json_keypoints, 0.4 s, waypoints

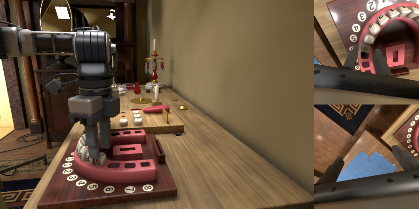R 395 -82 287, 0 0 -100, 0 100 0, 110. L 491 182 94, 0 0 -100, -19 98 0, 35. Base. Camera 779 -109 298, -44 86 -26, 89 46 1
{"right": {"points": [395.4, -81.7, 407.4, 395.4, -146.6, 287.3, 395.4, -16.6, 287.4]}, "left": {"points": [490.6, 181.2, 213.8, 485.5, 208.3, 93.9, 495.9, 154.8, 93.7]}, "base": [0.0, 0.0, 0.000]}

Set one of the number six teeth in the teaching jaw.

{"right": {"points": [395.4, -81.5, 407.4, 395.3, -146.4, 287.4, 395.4, -16.4, 287.4]}, "left": {"points": [463.2, 235.8, 235.5, 464.8, 266.5, 115.5, 461.6, 205.0, 115.5]}}
